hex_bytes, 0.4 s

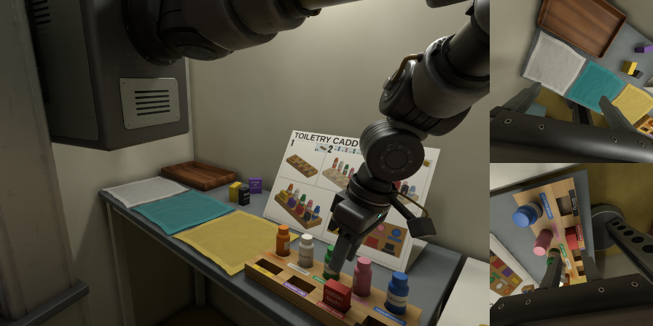R 166 294 443, -18 97 18, -71 0 -70, 35. L -310 106 1092, 0 100 0, 87 0 -49, 110. Camera 1219, 0 27 96, 100 1 0

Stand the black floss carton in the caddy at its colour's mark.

6E54A578E800800800AD57FF7FF800800800800000
